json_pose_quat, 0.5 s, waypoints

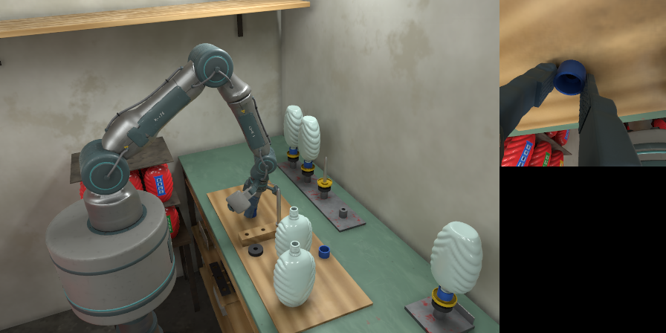R 476 74 27, -21 19 -96, -64 -77 -1, 34. Base. Camera 103 -1009 867, 29 82 -49, 93 -36 -5
{"arm": {"position": [0.476, 0.074, 0.027], "rotation": [0.052, -0.931, 0.337, 0.133], "gripper": 0.034}, "base": [0.000, 0.000, 0.000]}

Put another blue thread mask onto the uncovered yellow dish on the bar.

{"arm": {"position": [0.481, 0.074, 0.057], "rotation": [0.054, -0.931, 0.336, 0.129], "gripper": 0.000}}
